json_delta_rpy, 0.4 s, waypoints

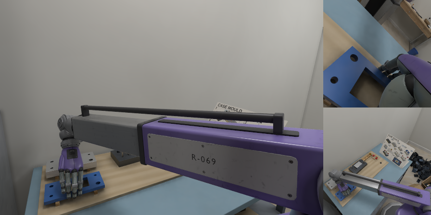R 574 438 36, 0 7 -100, -97 -25 -1, 93, tips 15 -9 122, 21 104 119, 4 103 123, -12 104 119, -28 99 100. Base. Camera -63 308 473, 94 -27 -23, -27 -96 4

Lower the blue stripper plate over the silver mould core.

{"arm": {"position": {"x": 0.5, "y": 0.8, "z": 0.1}, "grip": 0.85, "thumb": {"thumb_x": 2.1, "thumb_y": 49.5, "thumb_z": -2.6}, "index": {"index_x": -1.0, "index_y": -26.2, "index_z": 4.8}, "middle": {"middle_x": 0.0, "middle_y": -18.0, "middle_z": 0.4}, "ring": {"ring_x": 0.0, "ring_y": -7.2, "ring_z": 1.8}, "little": {"little_x": 0.0, "little_y": -3.2, "little_z": 1.8}}, "base": {"forward": -0.1, "left": 0.2, "turn_left": 0.0}}
